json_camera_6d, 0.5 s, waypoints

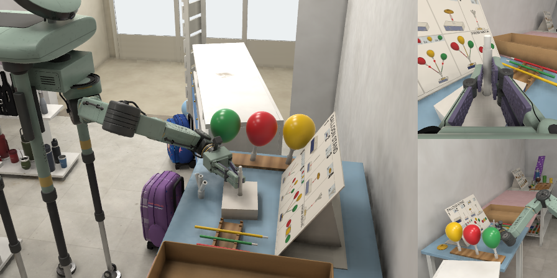R 91 125 1390, 51 48 -71, -86 26 -44, 13. Base. Camera 877, -2 -87 -48
{"arm": {"position": [0.091, 0.125, 1.390], "rotation": [0.023, -0.839, -0.544, -0.857, 0.264, -0.443], "gripper": 0.013}, "base": [0.000, 0.000, 0.000]}

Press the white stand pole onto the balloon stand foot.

{"arm": {"position": [0.091, 0.137, 1.396], "rotation": [0.028, -0.837, -0.547, -0.857, 0.261, -0.443], "gripper": 0.000}, "base": [0.000, 0.000, 0.000]}
